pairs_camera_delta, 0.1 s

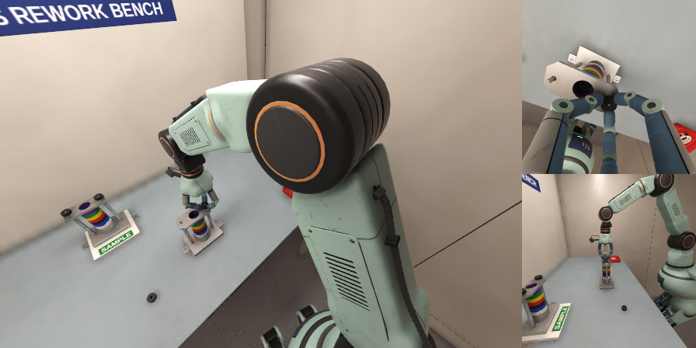R -185 98 609, -1 70 71, 77 -45 45, 19, tips 0 -17 146, 15 8 146, -15 9 146. Base. Camera 1515, 0 -71 -70

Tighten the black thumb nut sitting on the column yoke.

position x=+0 y=+0 z=+0 rotation rx=+0.0 ry=-0.2 rz=-0.2 grip=-15 thumb thumb_x=+0 thumb_y=+6 thumb_z=-2 index index_x=-9 index_y=-2 index_z=-4 middle middle_x=+7 middle_y=-7 middle_z=-4 | base forward=+0 left=+0 turn_left=+0.0
